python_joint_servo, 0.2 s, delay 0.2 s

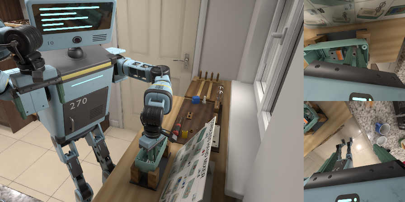R joints 11 138 34 111 143 -91 39, 328 -281 417, 0 0 -100, 0 -100 0, 110. L joints 110 6 -97 68 -84 86 63, 538 5 133, 0 0 -100, 3 -100 0, 11. Torso joints 482. Base. Camera 940 -471 760, -56 66 -50, 75 66 2
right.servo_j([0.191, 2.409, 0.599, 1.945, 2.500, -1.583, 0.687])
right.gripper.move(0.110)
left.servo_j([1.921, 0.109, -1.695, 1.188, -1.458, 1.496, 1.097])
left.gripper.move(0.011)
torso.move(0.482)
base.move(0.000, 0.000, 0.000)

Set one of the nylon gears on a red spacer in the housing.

right.servo_j([0.192, 2.409, 0.599, 1.946, 2.500, -1.583, 0.688])
left.servo_j([1.941, 0.110, -1.683, 1.191, -1.446, 1.516, 1.090])
left.gripper.move(0.026)
